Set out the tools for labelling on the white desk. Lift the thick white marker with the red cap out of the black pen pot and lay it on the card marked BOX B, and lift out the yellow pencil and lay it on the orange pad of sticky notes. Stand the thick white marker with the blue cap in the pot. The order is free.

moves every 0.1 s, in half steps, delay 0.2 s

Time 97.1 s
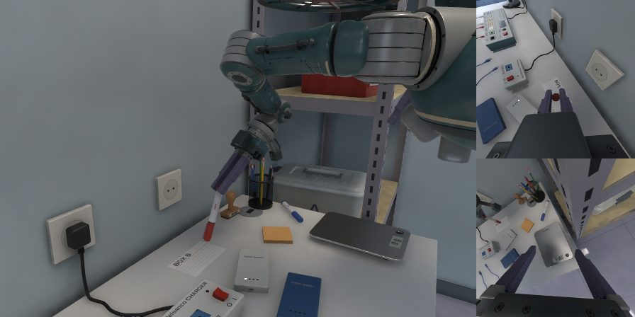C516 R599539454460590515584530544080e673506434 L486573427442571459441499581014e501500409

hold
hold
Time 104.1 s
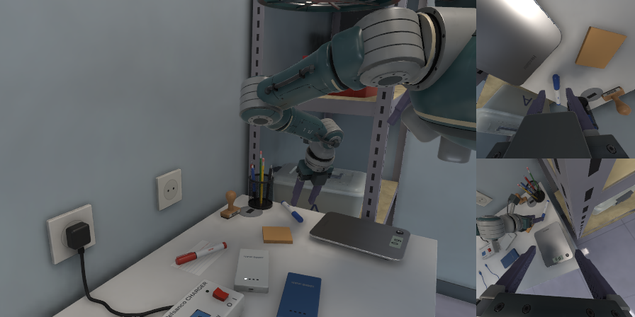C516 R599539454460590515584530544080e673507434 L544595466489591541403500474041e509519411

L497540511
L495538512
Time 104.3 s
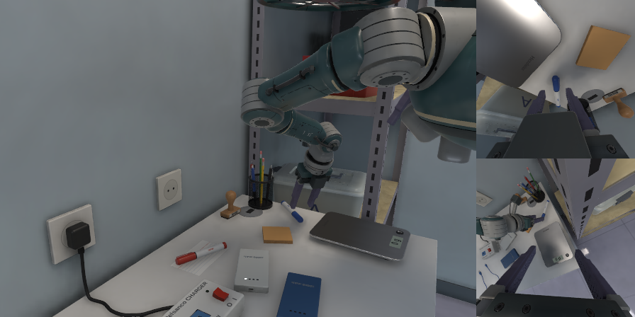C516 R599539454460590515584530544080e673507434 L543598466489591541403500474041e510521411

L496532509500500500460
L500522507500500500460
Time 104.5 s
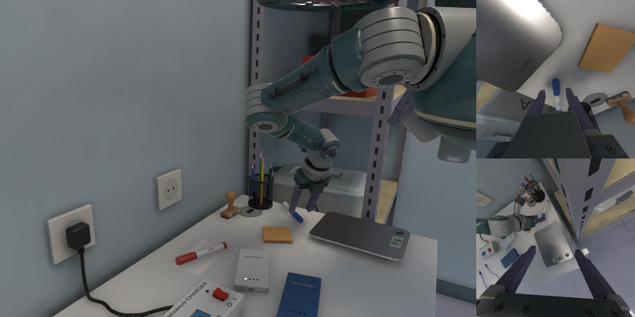C516 R599539454460590515584530544080e673507434 L543602467489591541403500474041e511523412

L500516504500500500460
hold
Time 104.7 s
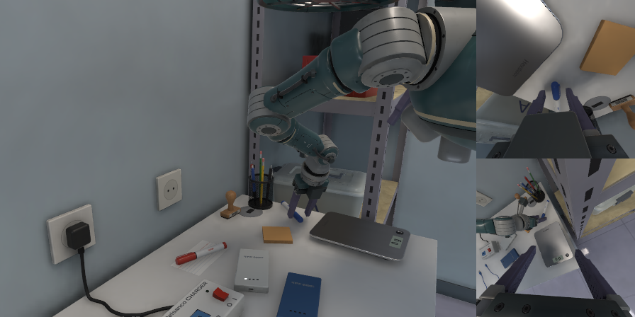C516 R599539454460590515584530544080e673507434 L542606468489591541403500474041e513524412

hold
L500500500500500500466
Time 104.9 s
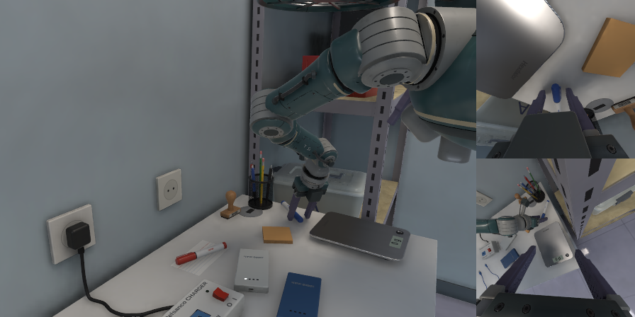C516 R599539454460590515584530544080e673507434 L543608469489591540403500474041e514525412

hold
hold
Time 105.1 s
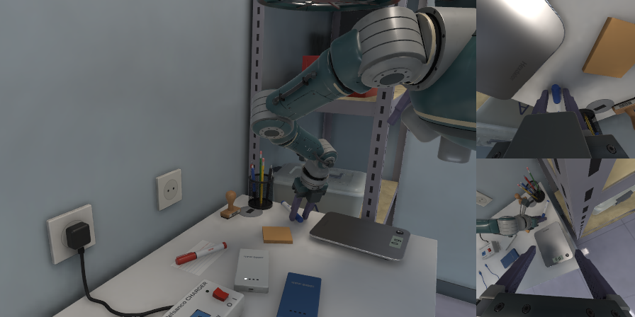C516 R599539454460590515584530544080e673507434 L542608469489591541403500474025e514525412

hold
hold
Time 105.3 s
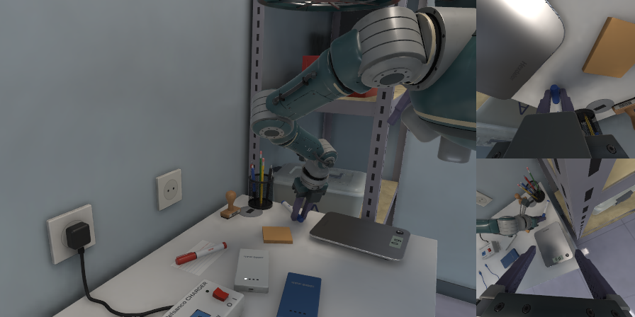C516 R599539454460590515584530544080e673507434 L542608469489591541403500474018e514525412

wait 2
L500484500
L498466501501504502500
L494446506500516512500
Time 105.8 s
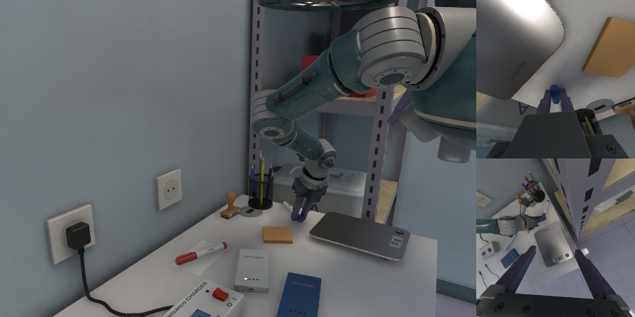C516 R599539454460590515584530544080e673507434 L542608469489591541403500474018e514525412

L491438508500528523500
L491436512500540535500e495458519
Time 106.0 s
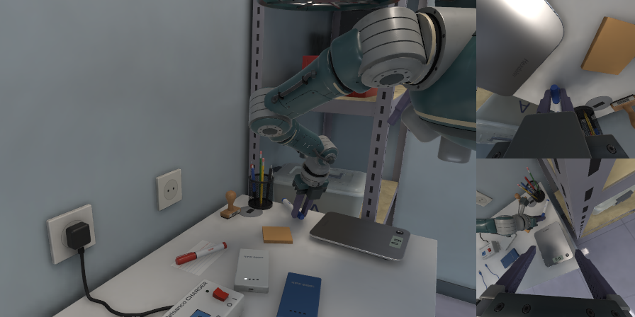C516 R599539454460590515584530544080e673507434 L542605469489591541403499475018e513524412

L489442513499546542500
L488444514497548546500
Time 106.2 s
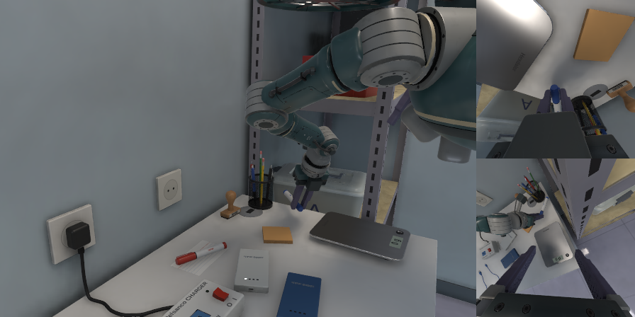C516 R599539454460590515584530544080e673507434 L541598470486590542401492485018e511520413

L486446515492548546500
L484446516491548547500
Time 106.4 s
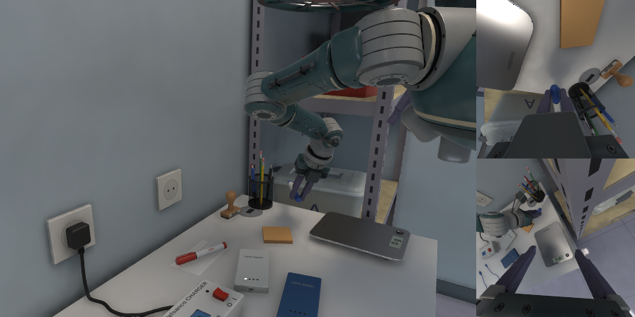C516 R599539454460590515584530544080e673507434 L540592472480587545403477502018e511516415

L486446515490546546500
L484446516488544547500
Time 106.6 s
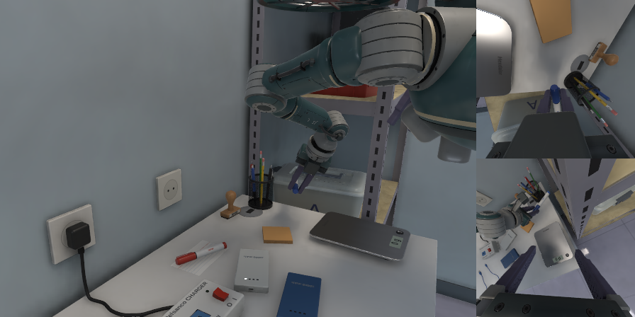C516 R599539454460590515584530544080e673507434 L539586473474584547410461519018e512513417

L485446518486544548500
L483448519484542549500
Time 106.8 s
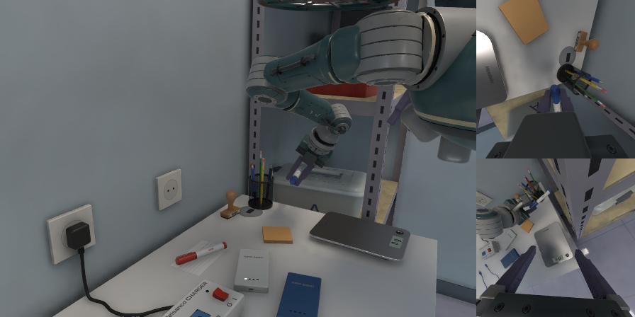C516 R599539454460590515584530544080e673507434 L537581475468581549422448535018e513509419

L483448519483542550500
L482448520481540551500
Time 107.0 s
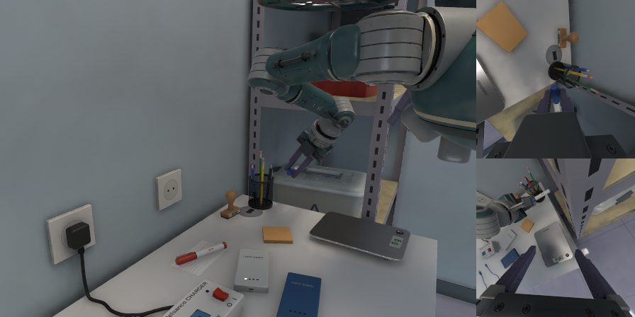C516 R599539454460590515584530544080e673507434 L536575477462577551439438549018e514505421

L482448520480538549500e521458516
L482448520478536550500
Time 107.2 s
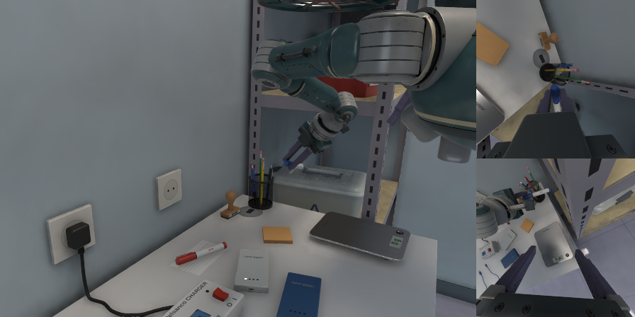C516 R599539454460590515584530544080e673507434 L534571478458574552454433558018e516501423

L482448520477536551500e517470509
L480450521475534552500e513484506
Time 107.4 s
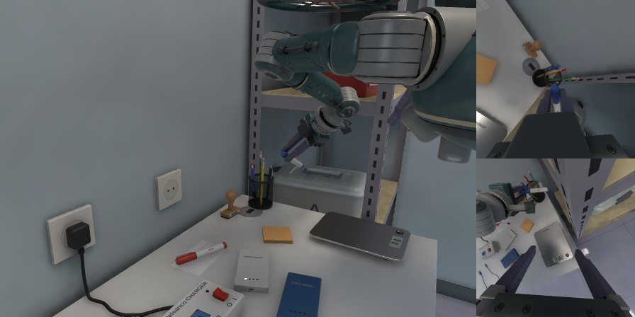C516 R599539454460590515584530544080e673506434 L532565480452570553476431569018e518497424

L478450522472532551500e506496503
L477450525470532552500e506498503
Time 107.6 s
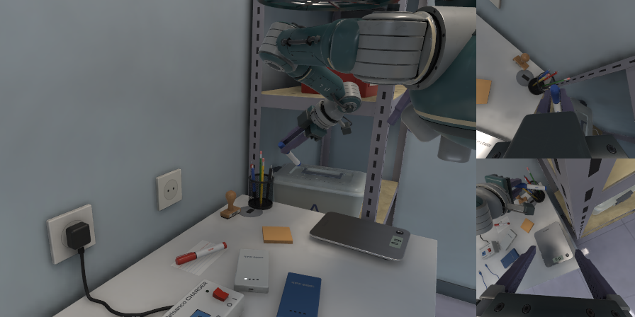C516 R599539454460590515584530544080e673506434 L530558483446564555503436577018e520494425

L476452526470530552500e506498503
L475454529469528553500e510502506
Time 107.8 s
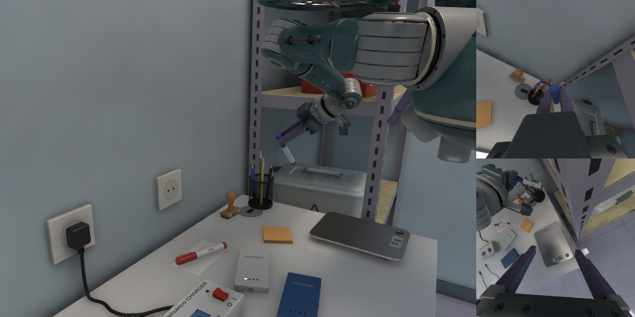C516 R599539454460590515584530544080e673507434 L528553485441559555524447581018e521493426

L473462530468526551500e510504506
L472490531471520545500
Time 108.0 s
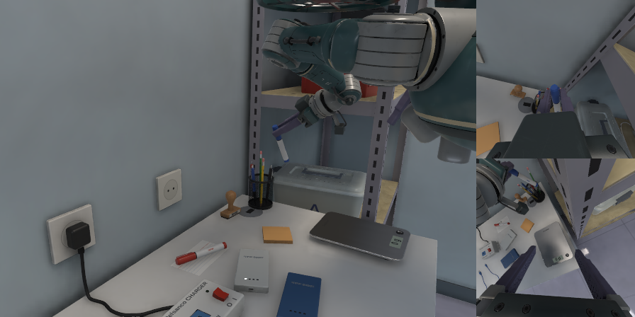C516 R599539454460590515584530544080e673507434 L525548488437553556541462583018e521492426

L472518531476516535500
L483536522486510520500
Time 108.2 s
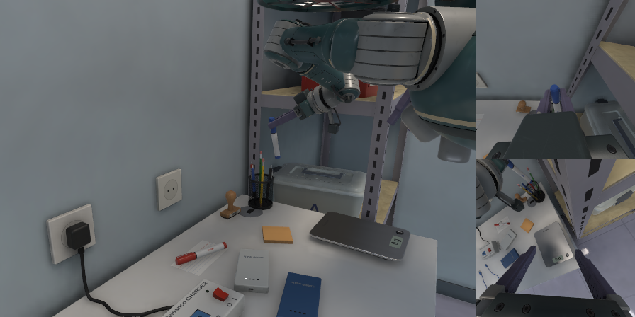C516 R599539454460590515584530544080e673506434 L522544491432548556554481582018e522493426

L493538509495504507500
L500524500
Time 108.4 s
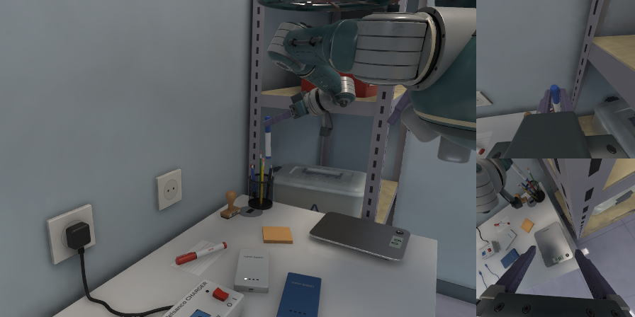C516 R599539454460590515584530544080e673507434 L519545494429543556560496580018e525494428

hold
L500502500
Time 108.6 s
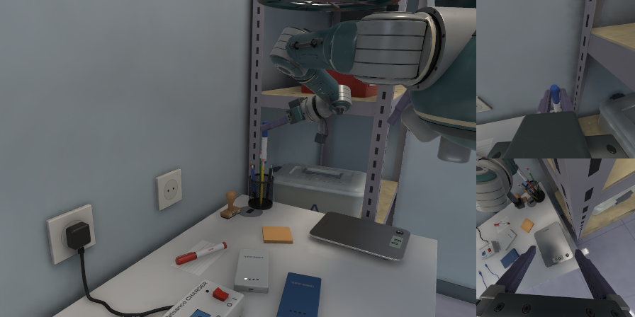C516 R599539454460590515584530544080e673507434 L518549495429542556562500579018e526497428

hold
hold
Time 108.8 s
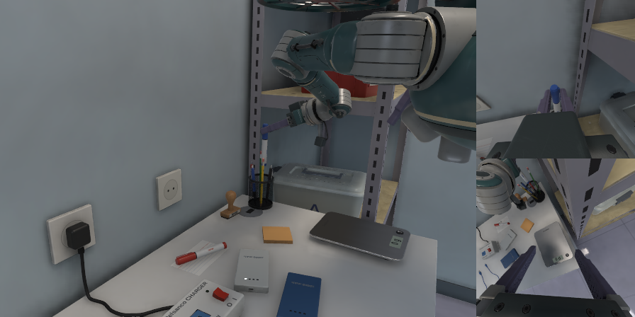C516 R599539454460590515584530544080e673506434 L518550495429542556562500579018e526497428

L500516500500502500500
L500534500
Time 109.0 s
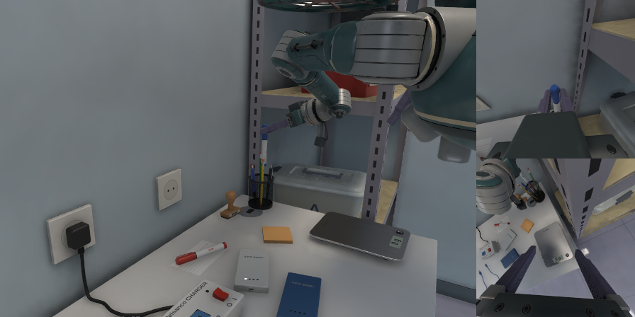C516 R599539454460590515584530544080e673507434 L518550495429542556562500579018e526498428

L500552500501502502500
L501564502501504502500
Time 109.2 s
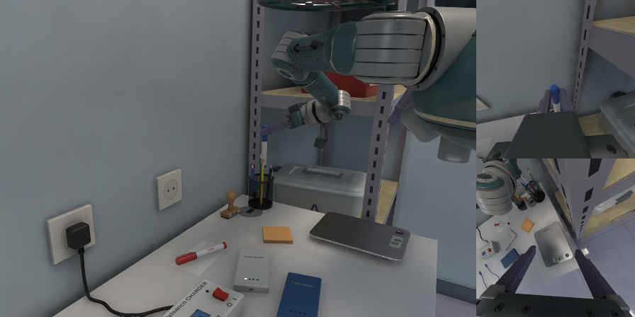C516 R599539454460590515584530544080e673507434 L518553495429542556562500578018e527498428

L503568501
L502566499500504500500
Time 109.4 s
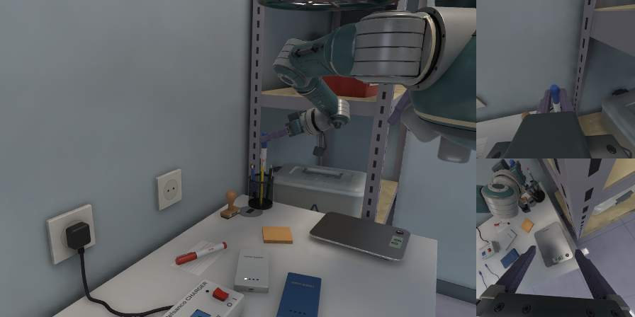C516 R599539454460590515584530544080e673507434 L518558495429541557563500578018e528501429

L502558499
L500552500
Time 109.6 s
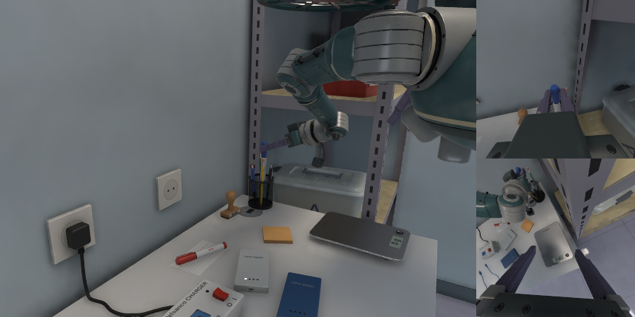C516 R599539454460590515584530544080e673507434 L518566496430541558564500577018e530506429

L500546500
L500540500
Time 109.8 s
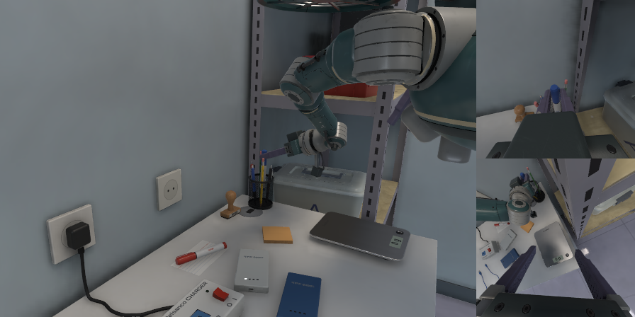C516 R599539454460590515584530544080e673506434 L518571495430541559564500577018e532511428

L500532500
L500526500
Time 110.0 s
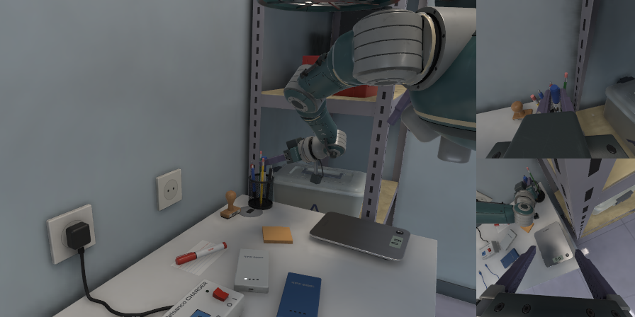C516 R599539454460590515584530544080e673507434 L518576496430541559564501577018e534514428

L500520500
L500516500500500500510
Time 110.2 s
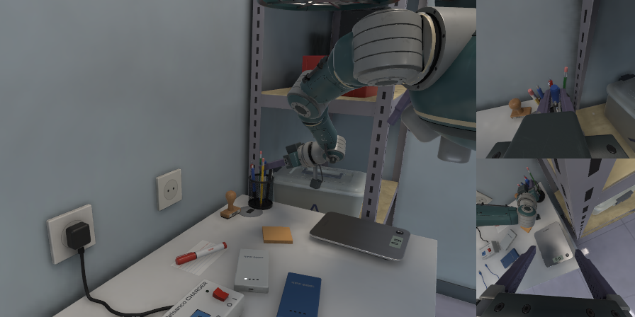C516 R599539454460590515584530544080e673507434 L518579496430541559564500576018e536517427

hold
hold
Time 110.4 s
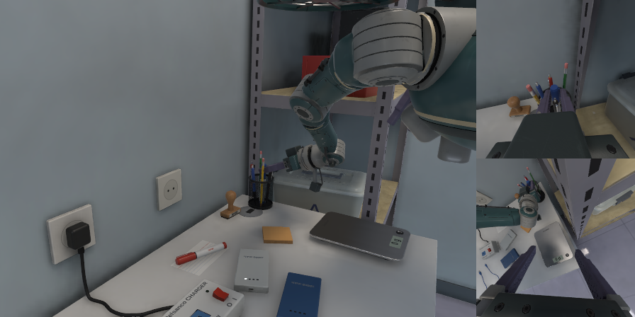C516 R599539454460590515584530544080e673507434 L518581495430541559564500576018e537519427

hold
hold
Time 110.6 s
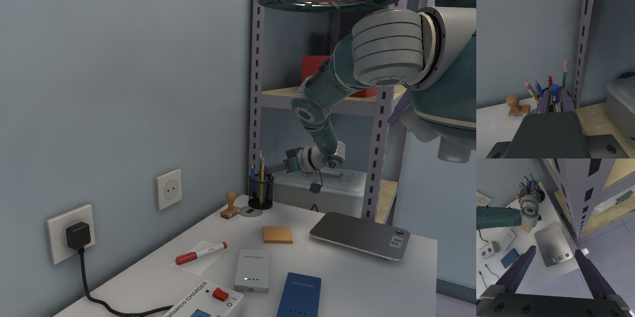C516 R599539454460590515584530544080e673507434 L518582496430541559564500576026e538520426

L500500500
hold
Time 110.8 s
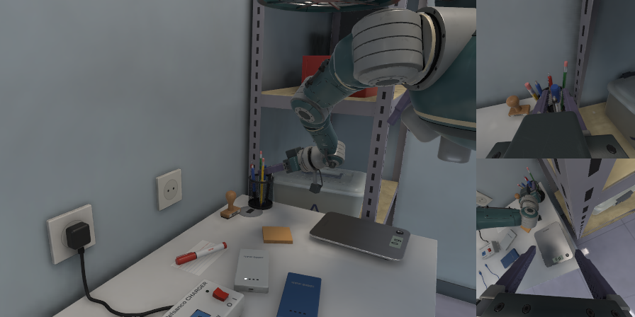C516 R599539454460590515584530544080e673507434 L518582496430541559564500576028e538520426

hold
hold
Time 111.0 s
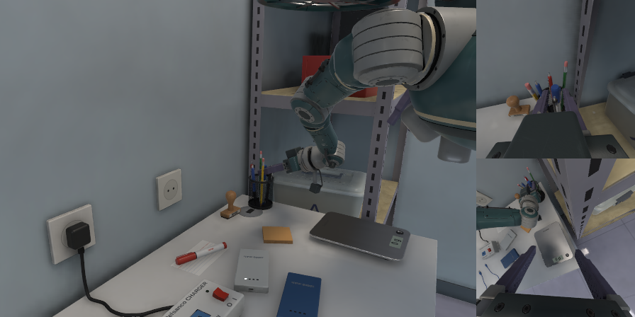C516 R599539454460590515584530544080e673507434 L518582496430541559564500576028e538520427

hold
hold
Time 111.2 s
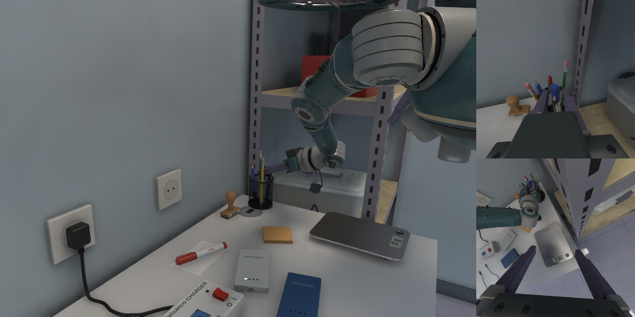C516 R599539454460590515584530544080e673507434 L518582496430541559564500576028e538520426

hold
hold
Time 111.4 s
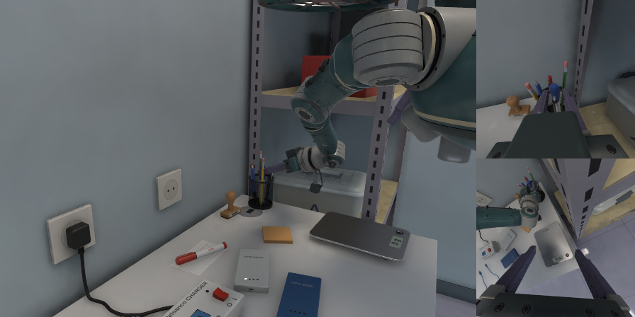C516 R599539454460590515584530544080e673507434 L518582496430541559564500576028e538520426

hold
hold
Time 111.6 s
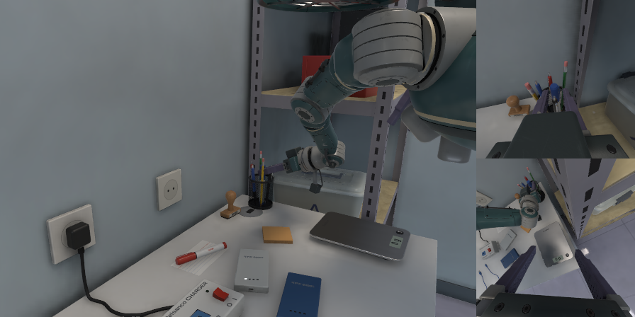C516 R599539454460590515584530544080e673507434 L518582496430541559564500576028e538520426

hold
hold
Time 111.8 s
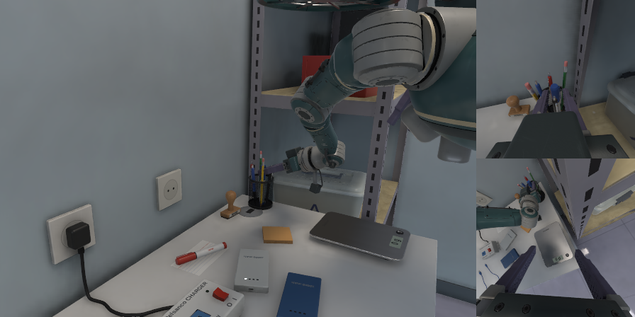C516 R599539454460590515584530544080e673507434 L518582496430541559564500576028e538520426

hold
L508490493
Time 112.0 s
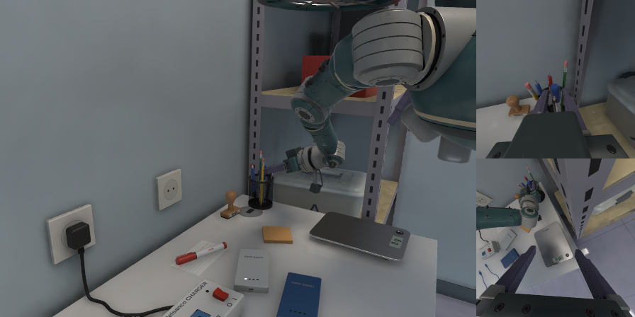C516 R599539454460590515584530544080e673507434 L518582496430541559564500576028e538520426

L515476486500500500495
L523462480
